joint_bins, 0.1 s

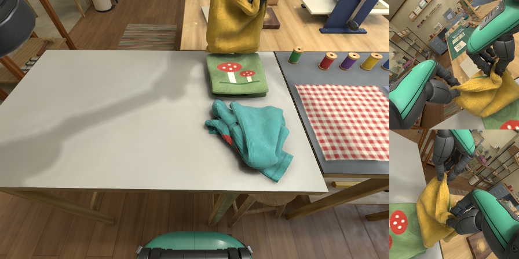R joints 97 36 -65 59 101 -66 -33, 694 -165 1047, 13 17 -98, 60 77 22, 0, tips 17 37 125, 21 53 126, 5 51 126, -13 47 122, -28 49 109. L joints 111 6 -85 68 49 -71 63, 682 -72 1081, 31 -1 -95, -95 6 -31, 1, tips 13 -38 125, 21 -53 126, 9 -55 128, -13 -47 122, -28 -49 109. Torso joints 205. Base. Head 0 46. Camera 153 0 1240, 56 0 -83, 0 -100 0

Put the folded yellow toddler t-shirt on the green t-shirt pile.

127 128 128 128 129 128 127 0 128 128 128 128 128 128 128 128 128 128 128 128 128 128 128 128 129 128 130 128 128 129 0 128 128 128 128 128 128 128 128 128 128 128 128 128 128 128 128 128 128 128 128 128
